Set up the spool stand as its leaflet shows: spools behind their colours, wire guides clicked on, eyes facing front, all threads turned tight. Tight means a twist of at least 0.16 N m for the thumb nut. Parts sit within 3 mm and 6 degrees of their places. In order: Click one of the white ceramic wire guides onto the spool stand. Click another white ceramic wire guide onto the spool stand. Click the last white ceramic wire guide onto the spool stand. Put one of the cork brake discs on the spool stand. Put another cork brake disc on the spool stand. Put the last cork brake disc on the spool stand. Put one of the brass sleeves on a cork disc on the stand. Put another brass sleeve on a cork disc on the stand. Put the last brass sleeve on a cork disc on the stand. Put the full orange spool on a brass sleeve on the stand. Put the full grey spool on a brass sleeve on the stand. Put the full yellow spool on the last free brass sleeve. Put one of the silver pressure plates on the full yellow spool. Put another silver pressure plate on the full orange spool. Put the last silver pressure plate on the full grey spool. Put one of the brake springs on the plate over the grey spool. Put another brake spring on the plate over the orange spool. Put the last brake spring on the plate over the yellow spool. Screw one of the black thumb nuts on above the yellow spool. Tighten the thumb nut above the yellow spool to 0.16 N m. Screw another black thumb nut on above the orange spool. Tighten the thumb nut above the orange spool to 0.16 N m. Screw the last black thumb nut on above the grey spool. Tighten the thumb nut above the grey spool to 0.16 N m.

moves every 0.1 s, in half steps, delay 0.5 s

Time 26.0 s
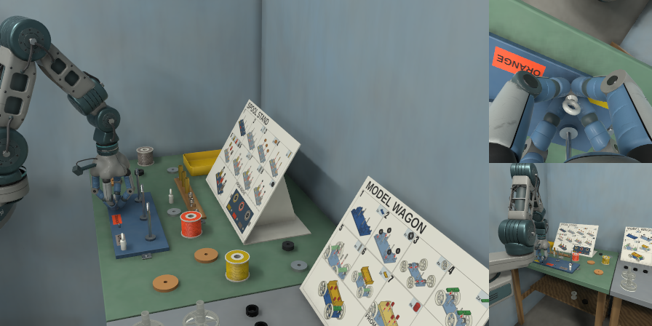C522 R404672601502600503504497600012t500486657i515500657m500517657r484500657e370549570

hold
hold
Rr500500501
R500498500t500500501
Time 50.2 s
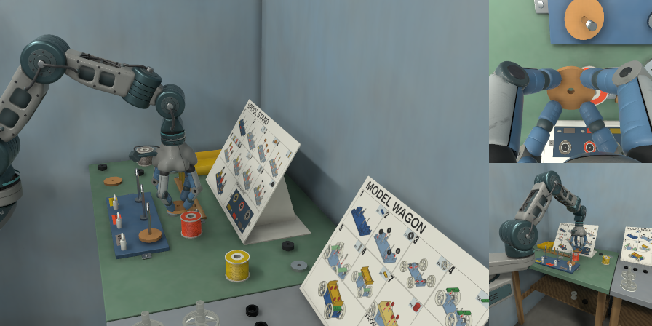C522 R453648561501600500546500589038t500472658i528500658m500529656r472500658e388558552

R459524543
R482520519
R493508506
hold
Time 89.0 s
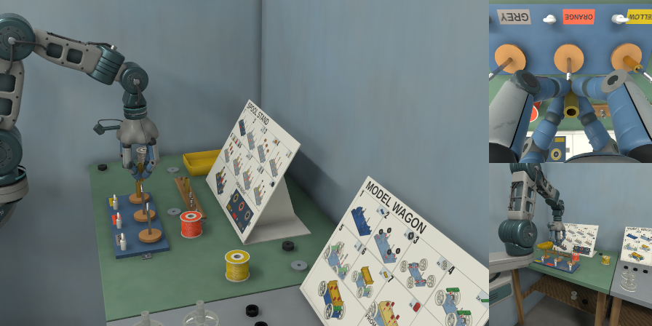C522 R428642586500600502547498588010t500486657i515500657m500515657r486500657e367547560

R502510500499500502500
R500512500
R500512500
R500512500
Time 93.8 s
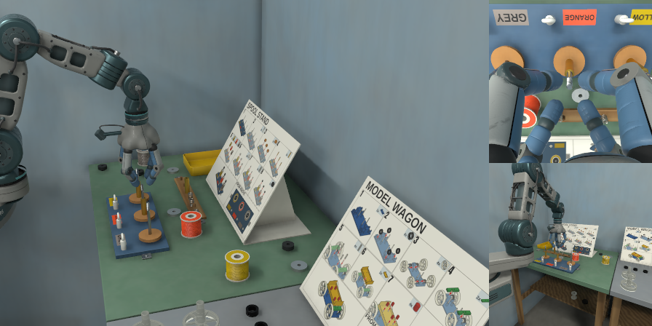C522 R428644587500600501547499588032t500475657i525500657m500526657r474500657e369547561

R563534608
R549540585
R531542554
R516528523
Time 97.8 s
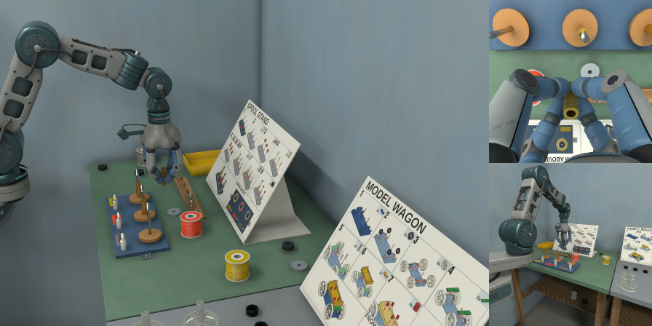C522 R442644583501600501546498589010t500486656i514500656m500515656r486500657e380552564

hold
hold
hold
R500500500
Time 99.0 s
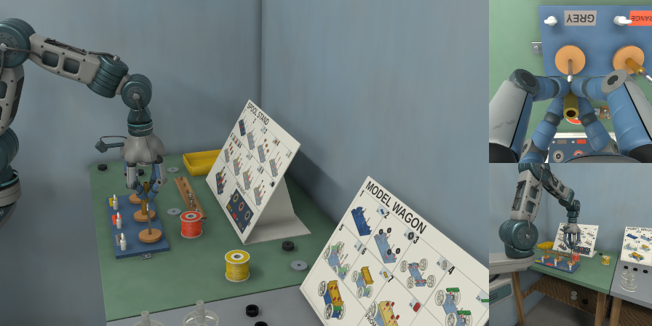C522 R436644558501600501546498589010t500486656i514500656m500515656r486500657e370548550

R500512500
R500510500
R500510500
R500510500
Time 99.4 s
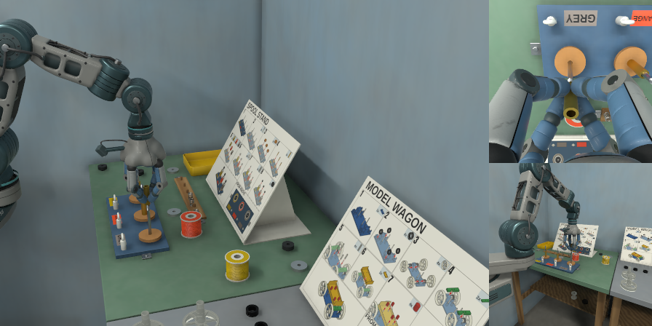C522 R436646558501600501546498589010t500486656i514500656m500515656r486500657e371549550

R500512500
R500512500
R500510500
hold
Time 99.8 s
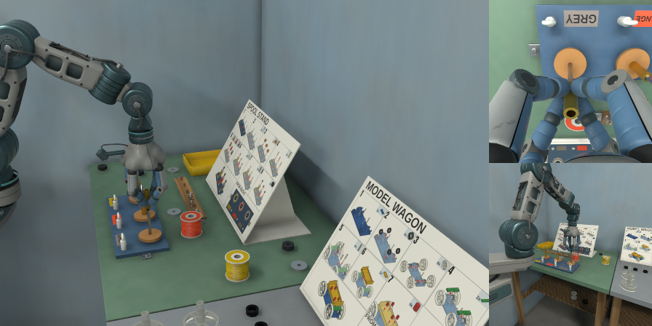C522 R436648558501600501546498589010t500486656i514500656m500515656r486500657e372549550

hold
hold
R500520500
R500542500t500508496r517500490
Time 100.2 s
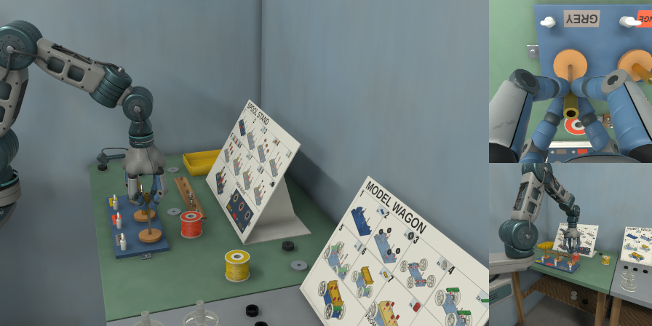C522 R436651558501600501546498589010t500486656i514500656m500515656r486500657e374550550

R500558500
R500562500
R498554500
R500538500
R500520500
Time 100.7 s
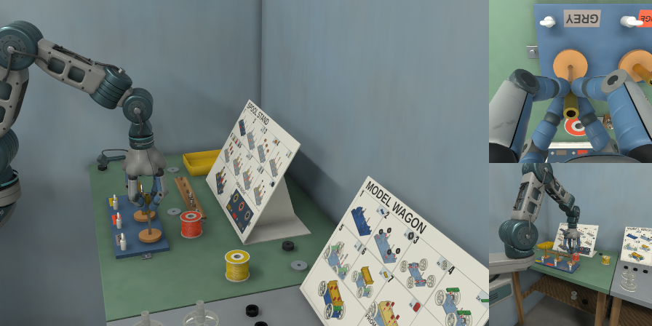C522 R436653558501600501546498589010t500486656i514500656m500515656r486500657e375550550

hold
hold
hold
Rt500506497i488500494m500488494r513500493
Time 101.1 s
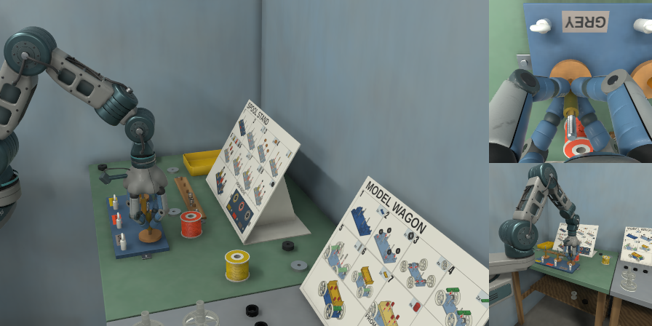C522 R436665558500600501546499589010t500486656i514500656m500515656r486500657e381553551

Rt500502499i496500498m500496498r504500498
Rt500499500i501500500m500501500r499500500
Rt500497500i503500500m500503500r497500500
Rt500495500i505500500m500505500r495500500
Rt500482501i518500500m500518500r481500500
Rt500472501i528500500m500528500r472500500
Rt500476500i525500500m500524500r475500500
Rt500486500i515500500m500515500
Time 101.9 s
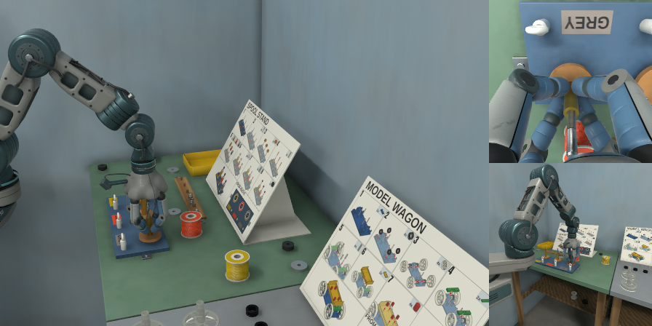C522 R436668558501600501546498589012t500485656i515500657m500516657r485500657e382554551

hold
hold
hold
hold
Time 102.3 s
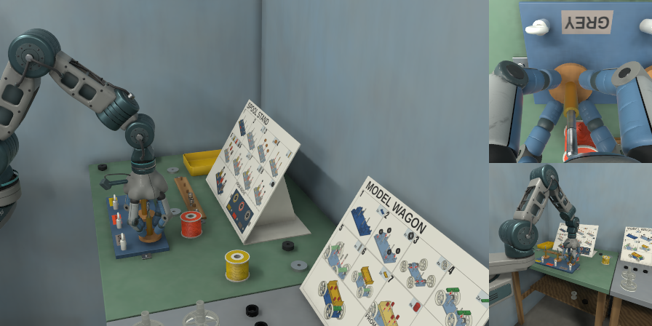C522 R436668558501600501546498589046t500467657i531500657m500532657r468500657e382554551

hold
R500494500
R500470500
R500438500
R500406500
R502390501500500502500
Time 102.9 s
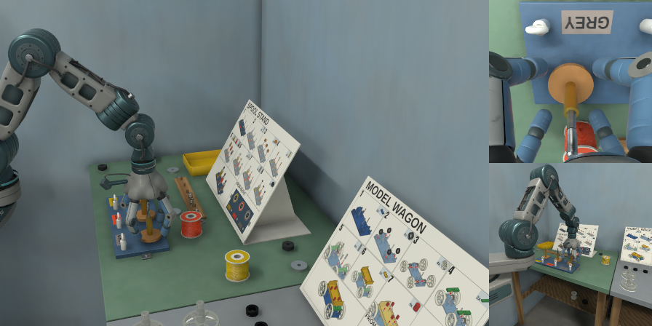C522 R436668558501600501546498589075t500453657i546500657m500547657r453500657e382554551

R509402504
R523430511
R551476525
R579514539
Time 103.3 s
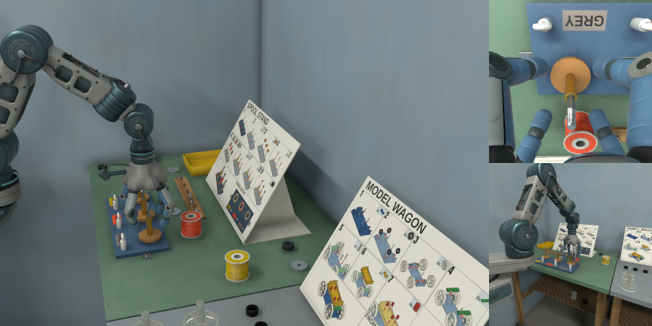C522 R436659558501600501546498589075t500453657i546500657m500547657r453500657e379552551

R596540549498500500500
R598550549
R572552536498500499500
R542550521
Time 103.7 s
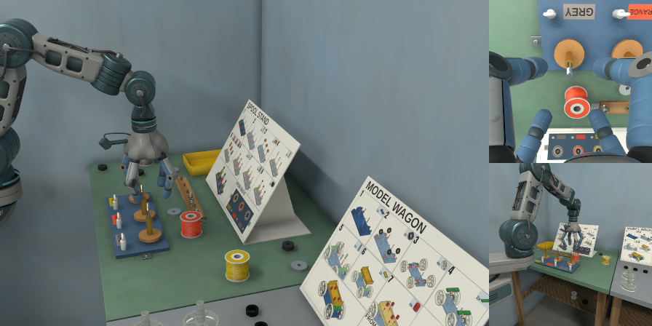C522 R440641560501600502546498589075t500453657i546500657m500547657r453500657e372549551

R518532508
R505512503
hold
hold
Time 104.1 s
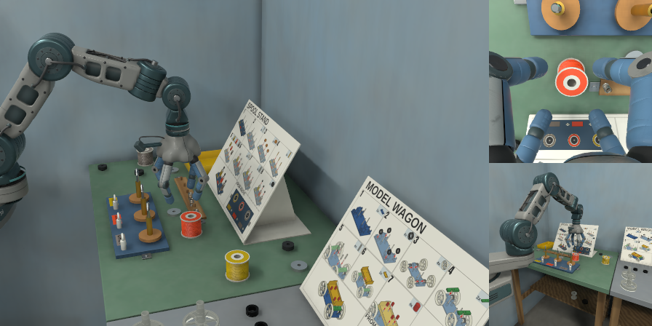C522 R459649570499600501546500589075t500453657i546500657m500547657r453500657e390558558

R500518500
R500538500
R500554498
R500558498
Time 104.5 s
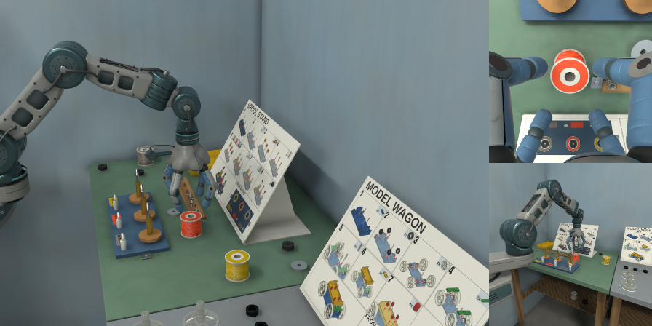C522 R462654571500600500546500589075t500453657i546500657m500547657r453500657e396563561

R500550500
R500536500
R500520500
hold
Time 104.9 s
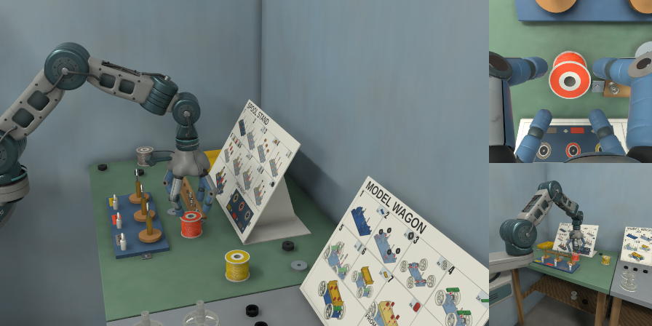C522 R462659571500600500546500589075t500453657i546500657m500547657r453500657e397564561

hold
hold
Rt500512500i489500500m500489500r511500500
hold
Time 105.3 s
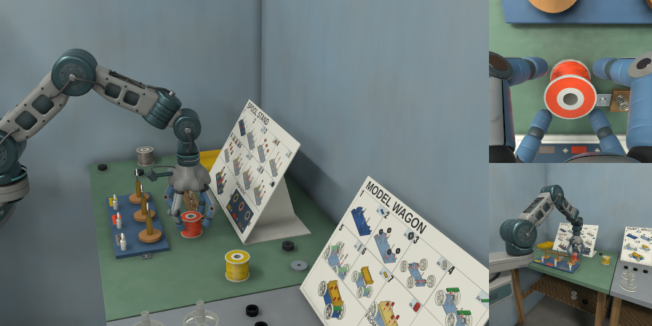C522 R462669571500600500546500589075t500453657i546500657m500547657r453500657e400567562

Rt500512500i489500500m500488500r512500500
Rt500505500i491500500m500490500r510500500
Rt500505500i496500500m500496500r504500500
Rt500501500i499500500m500499500r501500500
Rt500506498i493500497m500493497r507500497
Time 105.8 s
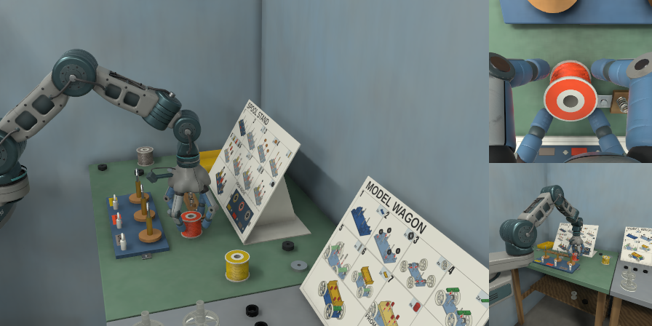C522 R462669571500600500546500589063t500459658i541500657m500542657r458500657e400568562

Rt500510496i485500494m500485494r514500494
Rt500513495i481500493m500481493r518500493
Ri482500493
R498486500m500482493
R496460501
R487432505
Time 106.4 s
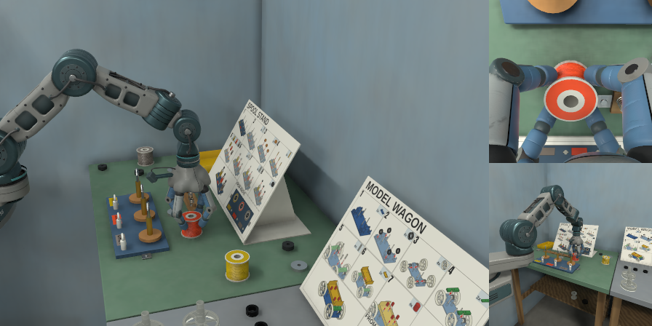C522 R462669571500600500546500589048t500467658i534500657m500534657r467500657e400568561

R470408513e453458495
R456398521e439450496
R444398524e434448497
R431412531e428452499
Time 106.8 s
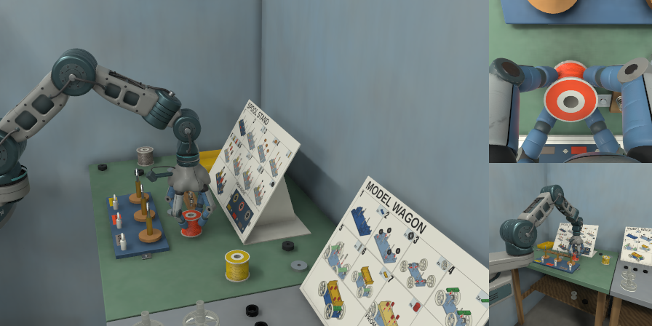C522 R462668571500600500546500589046t500468657i533500657m500533657r468500657e400567561

R416430536
R406450539
R405468541
R422492535
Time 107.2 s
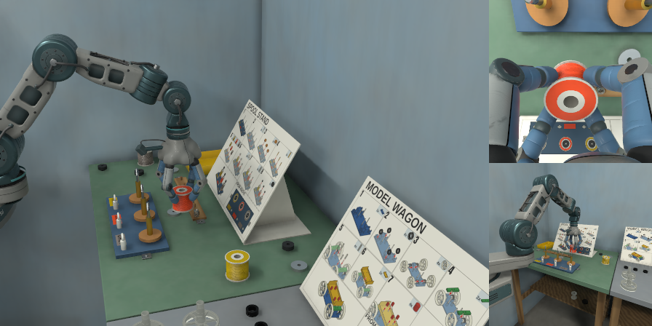C522 R455649574501600500546499589046t500468657i533500657m500533657r468500657e390559561

R448514523
R474520510
hold
R498502500
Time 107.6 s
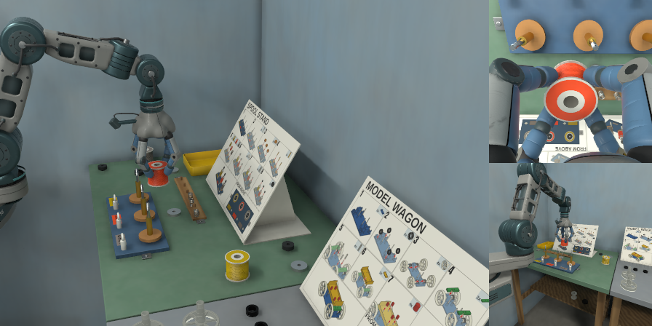C522 R438635582501600500546499589046t500468657i533500657m500533657r468500657e374549560

hold
hold
R500512498
R500528498
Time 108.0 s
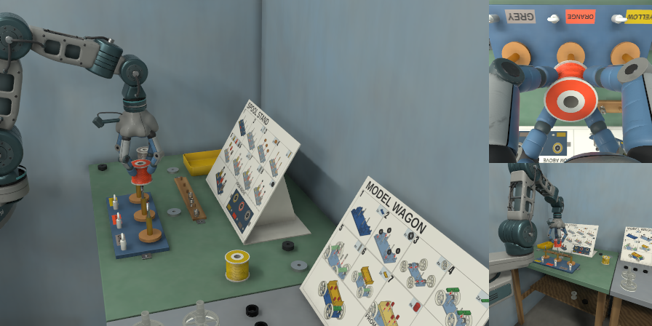C522 R428637586501600500546500589046t500468657i533500657m500533657r468500657e365546560

R500540500
R500542500
R498536500
R500528498
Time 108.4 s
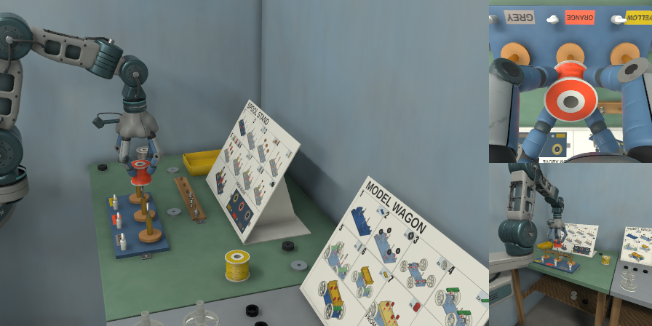C522 R428638586500600500546500589046t500468657i533500657m500533657r468500657e366546560

R500514500
hold
hold
R500500500
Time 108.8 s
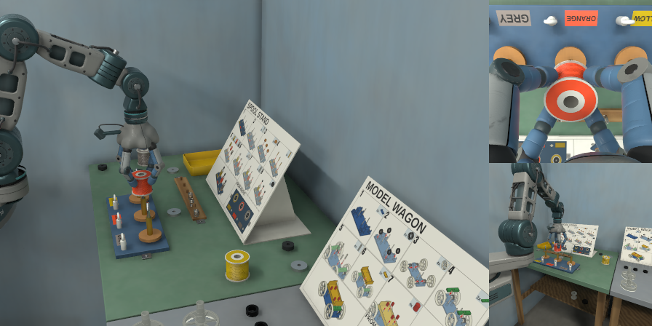C522 R428646586500600500546500589046t500468657i533500657m500533657r468500657e368547561

hold
hold
R500500500
R500504500
R500508500
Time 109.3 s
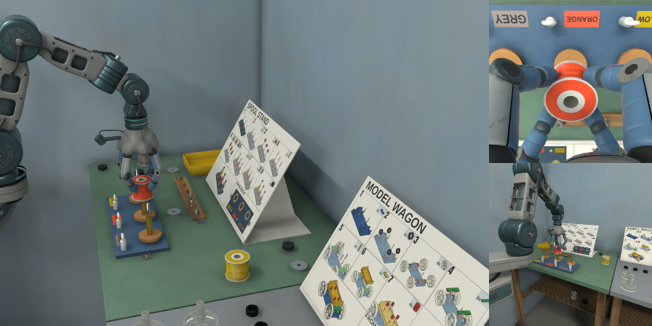C522 R428649586500600500546500589046t500468657i533500657m500533657r468500657e370548562

R500510500
R500508500
R500504500
hold
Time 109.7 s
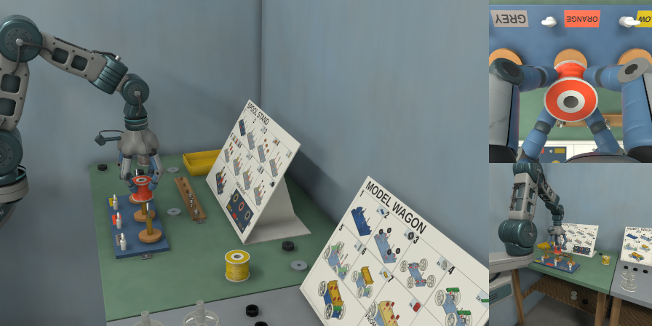C522 R428650586500600500546500589046t500468657i533500657m500533657r468500657e370548562

hold
R500522500
R500546500
R500554498
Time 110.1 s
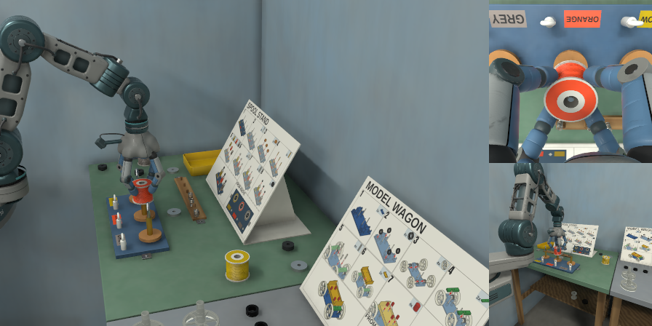C522 R428652586500600500546500589046t500468657i533500657m500533657r468500657e371548562

R500542498
R500522500
R500508500
R498500500
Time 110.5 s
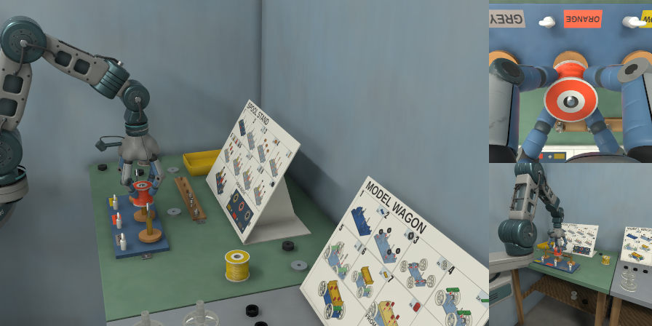C522 R428655586500600500546500589046t500468657i533500657m500533657r468500657e372549562

hold
R500500500t500509497i487500495m501486495r513500496
Rt500503499i495500499m500495499r504500499
Rt500499500i501500500m500501500r499500500
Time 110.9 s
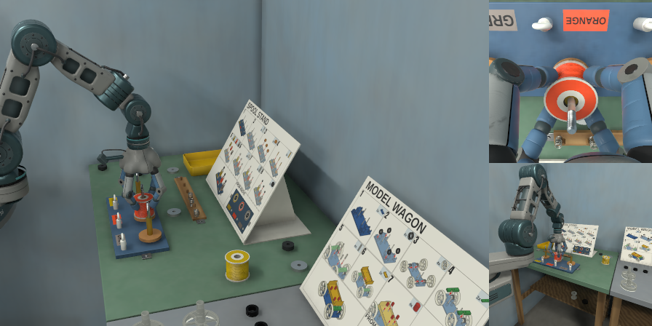C522 R428663586500600500546500589046t500468657i533500657m500533657r468500657e377551564

Rt500497500i503500500m500503500r497500500
Rt500495500i505500500m500505500r495500500
Rt500488500i512500500m500511500r488500500
Rt500491500i509500500m500509500r491500500
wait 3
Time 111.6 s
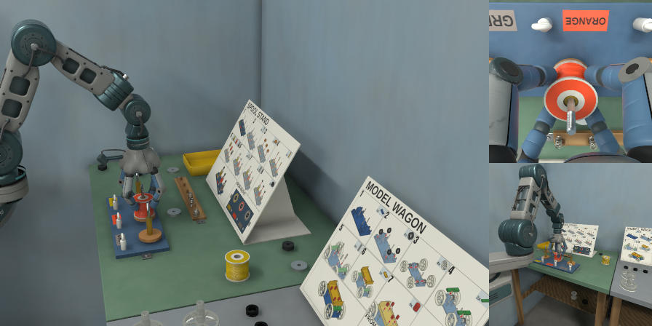C522 R428663586500600500546500589050t500466657i535500657m500535657r466500657e377551564

hold
hold
hold
hold
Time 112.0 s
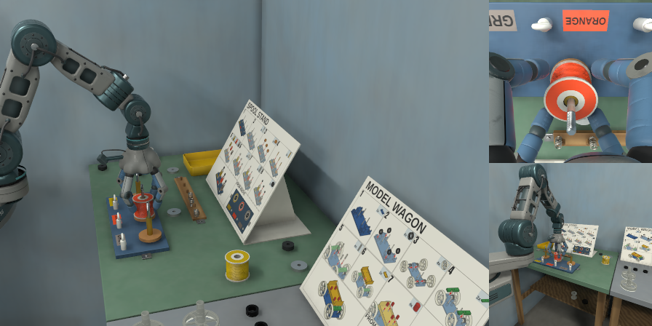C522 R428663586500600500546500589071t500455657i545500657m500545657r455500657e377551564

R500494500
R500470500
R500440500
R500412500
R499400506
R495414530502500501500
R490440562505500503500
R485470594505500503500
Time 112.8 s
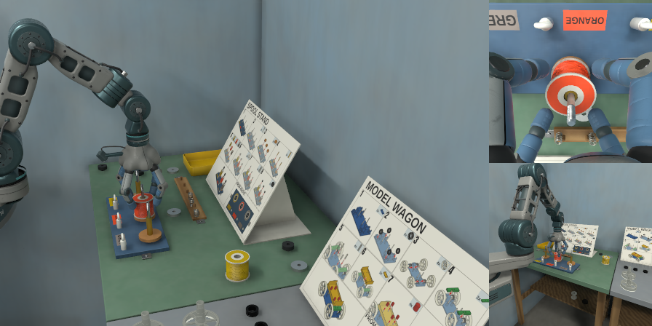C522 R428659586500600500546500589071t500455657i545500657m500545657r455500657e376550564

R484490615505500503500
R480504626507500504500
R480512626509500504500
R482516623511500504500
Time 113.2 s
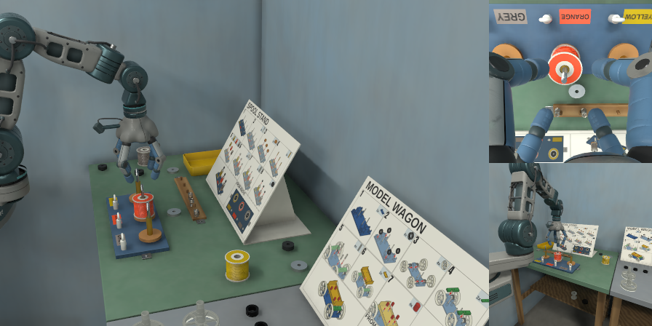C522 R427640590501600502547498588071t500455657i545500657m500545657r455500657e367547561

R482518623513500503500
R482520623513500503500
R480520624511500504500
R480520624511500504500
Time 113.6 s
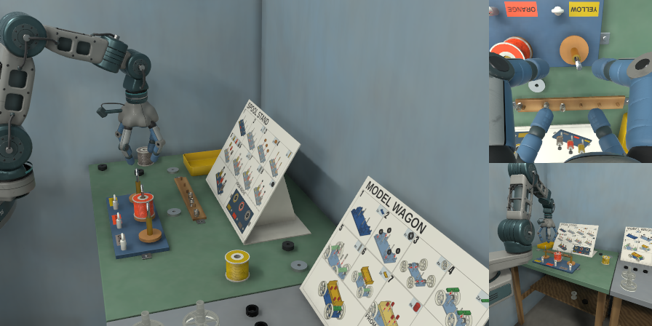C522 R423638614498600506547496588071t500455657i545500657m500545657r455500657e368547571

R482520623511500504500
R482518623511500504500
R481520622511500504500
R481524622509498502500
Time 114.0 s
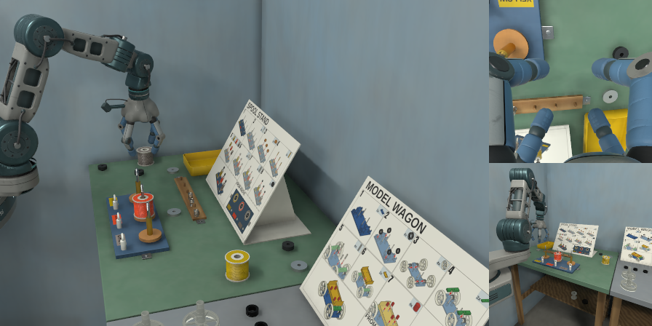C522 R419642640496599513547491588071t500455657i545500657m500545657r455500657e373550584

R482526615508500500500
R486532590506500501500
R491532560
R500522527
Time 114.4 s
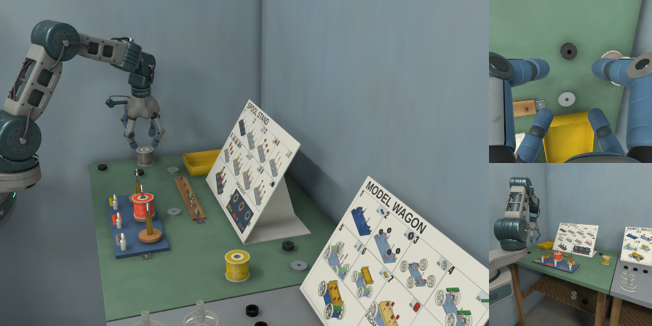C522 R415646667492598519547486587071t500455657i545500657m500545657r455500657e377556600

R500508508
hold
hold
hold
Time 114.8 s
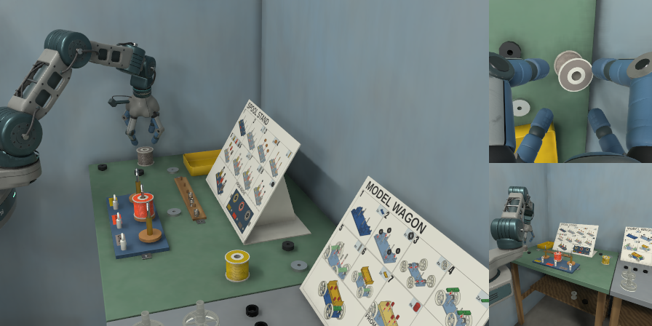C522 R411652688491597523547484587071t500455657i545500657m500545657r455500657e379564616

hold
R499518502
R499538506
R498552509
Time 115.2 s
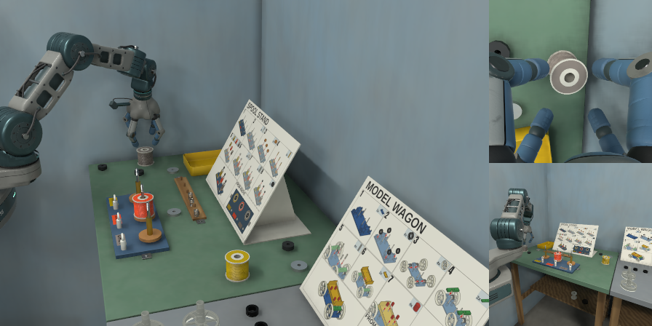C522 R411654690491597524547483587071t500455657i545500657m500545657r455500657e380567619

R497556507
R499550502
R500538500
R500520500
hold
